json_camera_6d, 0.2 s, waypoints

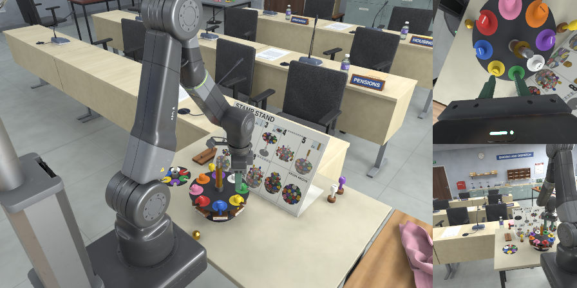R 71 122 1070, 2 83 55, 4 -55 83, 42. Base. Camera 850, -2 -83 -55
{"arm": {"position": [0.071, 0.122, 1.070], "rotation": [-0.999, -0.006, 0.041, 0.038, -0.554, 0.832], "gripper": 0.042}, "base": [0.000, 0.000, 0.000]}

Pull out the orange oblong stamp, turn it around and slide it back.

{"arm": {"position": [0.073, 0.086, 1.110], "rotation": [-0.932, -0.186, 0.310, 0.361, -0.521, 0.773], "gripper": 0.042}, "base": [0.000, 0.000, 0.000]}
